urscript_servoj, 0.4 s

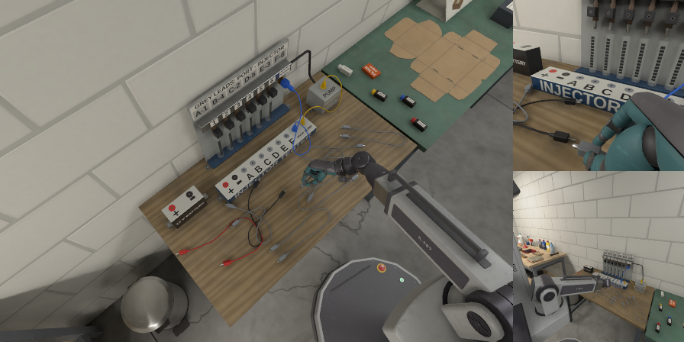R joints 6 69 50 57 -51 -41, 621 106 853, -11 55 -83, 96 28 6, 0, tips 17 43 122, 15 66 123, 6 35 80, -8 28 68, -17 30 59. Torso joints 696. Base. Camera 305 491 1949, 38 -20 -90, -50 -87 -2
servoj([0.0974, 1.2009, 0.050, 0.9893, -0.8984, -0.7204])
rq_move(255)
set_thumb([0.017, 0.043, 0.122])
set_index([0.015, 0.066, 0.123])
set_middle([0.006, 0.035, 0.080])
set_ring([-0.008, 0.028, 0.068])
set_little([-0.017, 0.030, 0.059])
set_torso([0.696])
set_base([0.000, 0.000, 0.0000])

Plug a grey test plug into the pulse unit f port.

servoj([0.1388, 1.3969, 0.032, 0.9609, -1.0823, -0.6981])
set_thumb([0.018, 0.066, 0.111])
set_index([0.018, 0.045, 0.117])
set_middle([0.007, 0.034, 0.075])
set_ring([-0.008, 0.028, 0.063])
set_little([-0.017, 0.031, 0.057])
set_base([0.000, 0.000, -0.0001])
